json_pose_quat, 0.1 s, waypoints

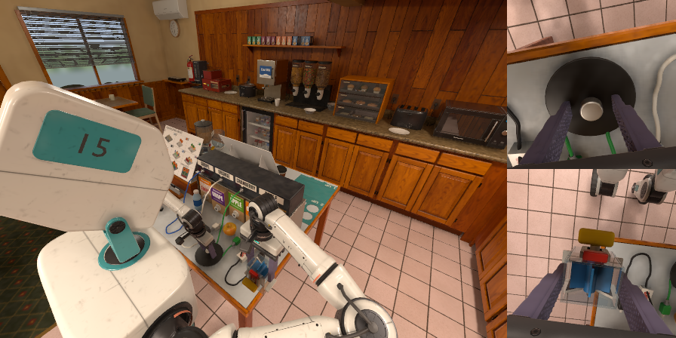R 346 -172 277, 0 0 -100, 0 100 0, 71. L 393 172 31, 20 0 -98, 1 100 0, 60. Base. Camera 10 -413 900, 66 54 -52, 63 -77 1
{"right": {"position": [0.346, -0.172, 0.277], "rotation": [0.002, -0.001, -1.000, 0.000], "gripper": 0.071}, "left": {"position": [0.393, 0.172, 0.031], "rotation": [0.102, 0.005, 0.995, 0.000], "gripper": 0.060}, "base": [0.000, 0.000, 0.000]}

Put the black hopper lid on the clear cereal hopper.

{"right": {"rotation": [-0.001, 0.003, -1.000, 0.002], "gripper": 0.061}, "left": {"rotation": [0.100, 0.001, 0.995, 0.001], "gripper": 0.020}}
